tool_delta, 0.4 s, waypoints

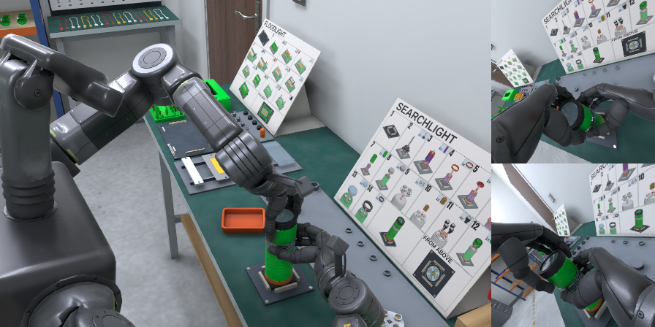R 72 622 709, -80 25 54, 56 -1 83, 50, tips 17 15 124, 23 81 126, 5 79 126, -11 78 121, -27 75 109. L 67 583 715, 0 100 0, -58 0 -82, 62, tips 15 -8 124, 21 -85 125, 4 -85 125, -12 -85 122, -28 -88 109. Base. Camera 1533, 0 53 85, 100 0 0

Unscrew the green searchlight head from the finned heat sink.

R493499502500499501485t495549480i498471493m499484496r500494499l500500500 L500501501500499605501t500500500i500500500m500500500 B500500500
